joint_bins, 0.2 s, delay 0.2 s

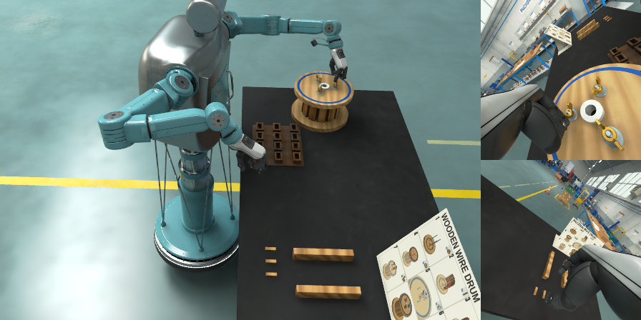R joints 61 108 -43 130 -91 62 -148, 363 -416 1164, 0 1 -100, 100 -1 0, 26, tips 16 18 124, 15 75 125, 6 43 74. L joints 57 57 -41 80 88 -71 -35, 542 365 1029, 0 0 -100, -70 72 0, 0, tips 21 -44 80, 18 -45 124, 6 -43 74. Torso joints 369. Base. Camera 581 -1382 2157, -18 70 -69, 96 28 2

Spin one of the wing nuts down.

128 128 128 128 128 128 128 67 128 128 128 128 128 128 128 128 128 129 123 126 134 122 130 138 0 128 128 128 128 128 128 128 128 128 128 128 128 128
